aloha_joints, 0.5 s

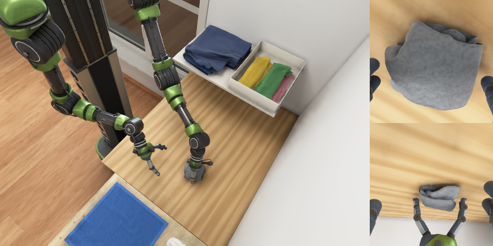R joints -25 -15 107 -41 -57 -76, 489 -81 114, 48 35 -81, -59 81 -1, 125, tips 0 -72 145, 12 71 147, -12 71 147. L joints -16 28 51 26 -54 130, 625 35 42, -6 9 -99, 57 -81 -11, 125, tips 0 71 146, 12 -70 147, -12 -71 146. Torso joints 748. Base. Camera 856 -361 1241, -33 40 -85, 72 70 5
[-0.280, 0.484, 0.891, 0.447, -0.940, 2.274, 0.99, 0.000, 0.071, 0.146, 0.012, -0.070, 0.147, -0.012, -0.071, 0.146, -0.433, -0.257, 1.870, -0.707, -0.993, -1.331, 0.99, 0.000, -0.072, 0.145, 0.012, 0.071, 0.147, -0.012, 0.071, 0.147, 0.748, 0.000, 0.000, 0.000]

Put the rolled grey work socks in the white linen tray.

[-0.279, 0.502, 0.815, 0.468, -0.886, 2.239, 0.99, 0.000, 0.071, 0.146, 0.012, -0.071, 0.147, -0.012, -0.071, 0.146, -0.433, -0.257, 1.869, -0.707, -0.993, -1.331, 0.99, 0.000, -0.071, 0.145, 0.012, 0.071, 0.146, -0.012, 0.071, 0.147, 0.748, 0.000, 0.000, 0.000]
